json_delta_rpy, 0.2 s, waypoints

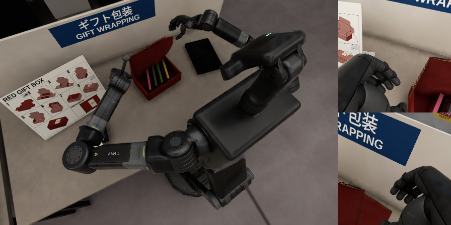R 578 -173 1030, 23 37 -90, 97 -2 24, 45, tips 15 16 124, 21 78 126, 4 75 125, -12 75 122, -28 77 109. L 503 171 1008, 16 -57 -81, -88 -45 14, 31, tips 15 -24 124, 21 -70 125, 4 -71 125, -13 -70 122, -27 -72 109. Base. Camera -60 317 1818, 31 -23 -92, -57 -82 1

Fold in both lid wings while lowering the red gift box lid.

{"right": {"position": {"x": 11.8, "y": -4.7, "z": 4.8}, "rotation": {"roll": 9.7, "pitch": 6.7, "yaw": 2.9}, "grip": 0.32, "thumb": {"thumb_x": 0.0, "thumb_y": 6.4, "thumb_z": 0.0}, "index": {"index_x": 0.0, "index_y": -9.2, "index_z": 0.0}, "middle": {"middle_x": 0.0, "middle_y": -7.1, "middle_z": 0.0}, "ring": {"ring_x": 0.0, "ring_y": -6.8, "ring_z": 0.0}, "little": {"little_x": 0.0, "little_y": -5.8, "little_z": 0.0}}, "left": {"position": {"x": 30.9, "y": -17.4, "z": 12.1}, "rotation": {"roll": -1.6, "pitch": 2.1, "yaw": 25.3}, "grip": 0.20, "thumb": {"thumb_x": 0.5, "thumb_y": -10.1, "thumb_z": -1.9}, "index": {"index_x": 0.0, "index_y": 6.0, "index_z": -0.8}, "middle": {"middle_x": 0.0, "middle_y": 3.9, "middle_z": -0.7}, "ring": {"ring_x": 0.0, "ring_y": 1.4, "ring_z": 0.0}, "little": {"little_x": 0.0, "little_y": 1.4, "little_z": 0.0}}, "base": {"forward": 0.4, "left": -0.1, "turn_left": 0.0}}
